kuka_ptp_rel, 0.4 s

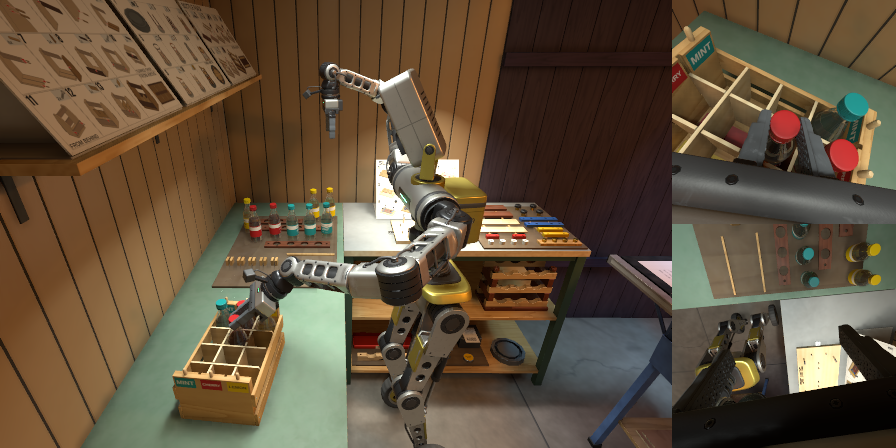R joints 6 138 21 89 -39 110 -164, 302 -356 509, 0 0 -100, 0 -100 0, 110. L joints 94 50 -110 96 -140 48 75, 625 265 172, 77 4 -63, 5 -100 0, 28. Torso joints 474. Base. Camera 459 1035 826, -11 -89 -45, -99 13 0

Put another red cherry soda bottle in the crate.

R: PTP_REL {A1 -0.06, A2 0.00, A3 0.00, A4 0.04, A5 -0.01, A6 -0.07, A7 0.02}
L: PTP_REL {A1 0.21, A2 -0.31, A3 -0.53, A4 -0.47, A5 0.54, A6 -0.32, A7 -0.10}
L: GRIP(42.8)
